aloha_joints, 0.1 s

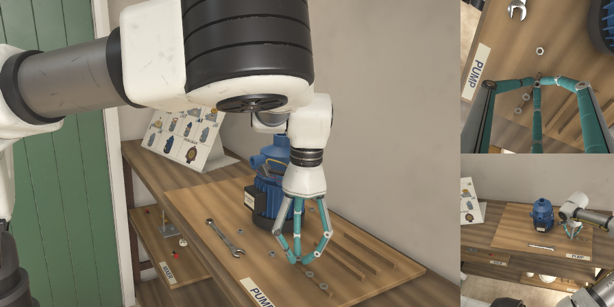R joints 116 47 -124 113 97 -68 58, 566 -229 35, 0 1 -100, 100 4 0, 12, tips 0 -13 200, 11 7 199, -11 6 199. Torso joints 302. Camera 176 -742 460, 40 86 -31, 91 -42 1
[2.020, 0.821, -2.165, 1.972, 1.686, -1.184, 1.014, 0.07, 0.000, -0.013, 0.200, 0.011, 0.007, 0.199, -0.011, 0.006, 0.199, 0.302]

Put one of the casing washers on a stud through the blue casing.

[2.068, 0.803, -2.121, 1.955, 1.756, -1.254, 1.053, 0.00, 0.000, -0.010, 0.199, 0.008, 0.005, 0.198, -0.007, 0.003, 0.198, 0.303]
